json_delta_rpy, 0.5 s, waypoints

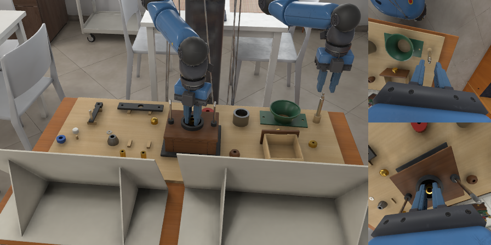R 526 -4 103, 0 0 -100, 26 97 0, 18. L 392 398 149, 0 0 -100, 1 100 0, 27. Base. Camera 1393 53 787, -78 -7 -63, -9 100 0

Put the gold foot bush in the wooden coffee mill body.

{"right": {"position": {"x": -0.4, "y": 0.1, "z": 0.5}, "grip": 0.00}, "left": {"position": {"x": -3.1, "y": -0.6, "z": -80.2}, "rotation": {"roll": 0.3, "pitch": 0.1, "yaw": 0.8}}, "base": {"forward": 0.1, "left": 0.1, "turn_left": 0.0}}
